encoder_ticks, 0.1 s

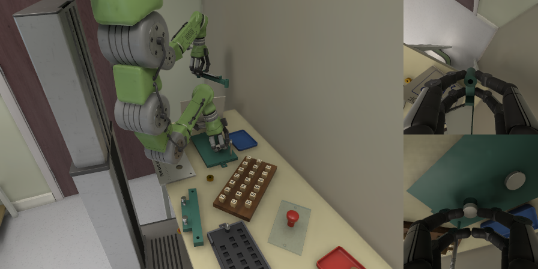R joints -54 -7 20 88 120 120 127, 366 60 835, 30 -15 -94, 45 90 0, 19, tips 18 -17 131, 18 18 130, -18 8 127, -18 -8 127. L joints 44 -18 85 44 122 146 -69, 378 490 1009, 0 0 -100, 83 56 0, 11, tips 19 13 145, 18 -14 145, -18 -14 145, -18 13 146. Torso joints 788. Base. Camera 86 -784 1514, 18 81 -57, 97 -24 -4
1430,1972,2274,3045,3414,3410,3494,19,18,-17,131,18,18,130,-18,8,127,-18,-8,127,2554,1848,3013,2553,3431,3706,1264,11,19,13,145,18,-14,145,-18,-14,145,-18,13,146,788,0,0,2048

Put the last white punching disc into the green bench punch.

1407,1975,2257,3036,3398,3381,3536,4,18,-12,128,18,8,126,-18,8,127,-18,-9,127,2556,1850,3016,2549,3433,3710,1260,0,18,-15,130,19,28,118,-17,32,107,-17,-33,109,788,0,0,2048
